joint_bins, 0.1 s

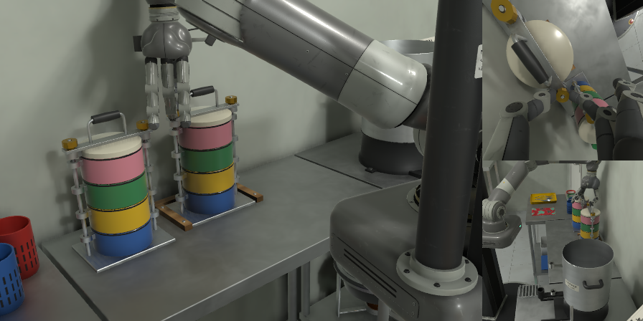R joints -72 58 -86 82 20 116 153, 579 274 254, -5 2 -100, -93 36 6, 19, tips 0 -22 176, 30 99 175, 0 20 178, -30 99 175. Torso joints 674. Camera -450 570 559, 85 -37 -38, -41 -91 -4

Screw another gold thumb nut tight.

128 128 128 128 128 128 128 34 128 125 128 128 128 128 128 132 129 128 128 128 128
